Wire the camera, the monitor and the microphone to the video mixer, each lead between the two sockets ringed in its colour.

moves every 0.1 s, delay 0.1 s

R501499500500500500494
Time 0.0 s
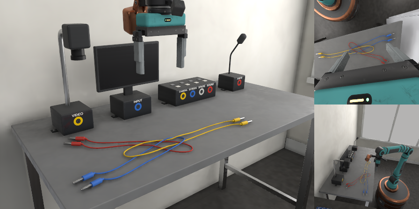C519 R503538419500600500420500440110

R498502502
R493507505500499500483
R485514511502498501500
R476521517503495503483
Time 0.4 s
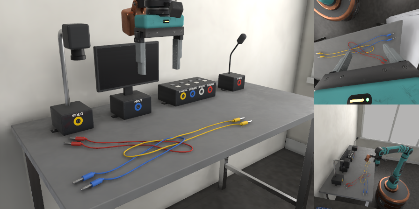C519 R500540421500600500420500440093

R466528524506491505500
R457533529508488507483
R451537531510484509500
R449541531511482511484
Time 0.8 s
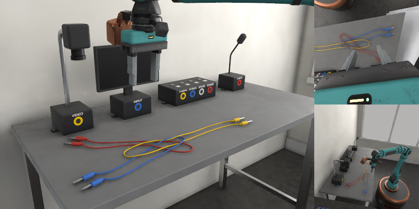C519 R487551430493600507428500430059

R449544530511479513500
R451547529511478514488
R452548527510477516500
R454550526509478517500
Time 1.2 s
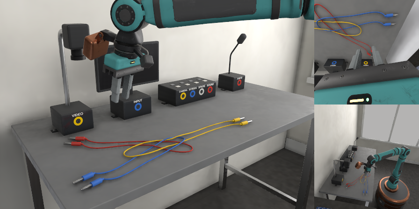C519 R470567439476596515447500415031

R456551526508478517500
R457552526507479517500
R458551527506480516500
R460549529505482515500
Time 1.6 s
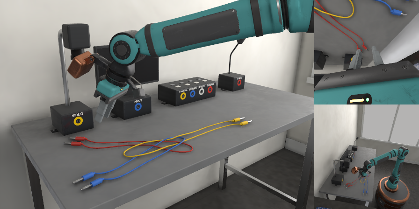C519 R455584448455588514470500405031

R464542530504485513500
R468534530503489510500
R475523526501493507500
R482514521501496504500
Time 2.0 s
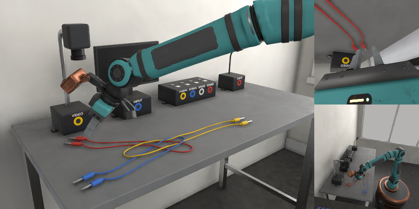C519 R443597457443582509484500401031

R489506514
hold
R499499503
hold
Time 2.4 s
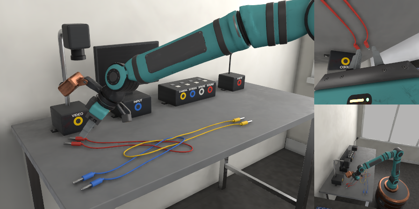C519 R440599461442581508486500401031

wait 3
R502497500
hold
hold
R502498499
hold
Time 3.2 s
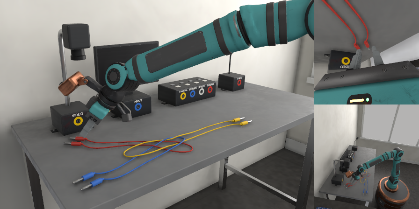C519 R440599461442581508486500401031

hold
R501498500
R500498500
R494499501499498500500
R487501502499497500500
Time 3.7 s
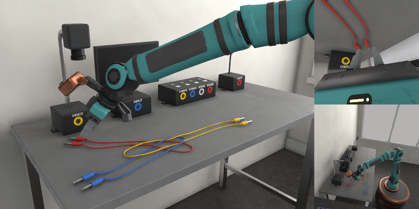C519 R440599461442581508486500401031

R481506504500495500500
R479512504500495501500
R484518503500496501500
R491522501
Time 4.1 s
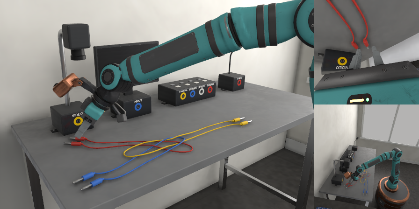C519 R434602462442581505491500400031

R498521500500499500500
R501516500
R501508500
hold
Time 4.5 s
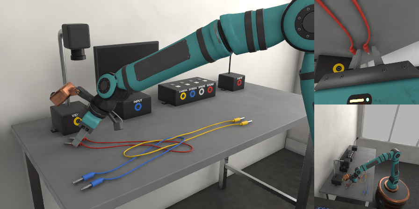C519 R432609462442581504493500400031

hold
R501499500500500500469
hold
hold
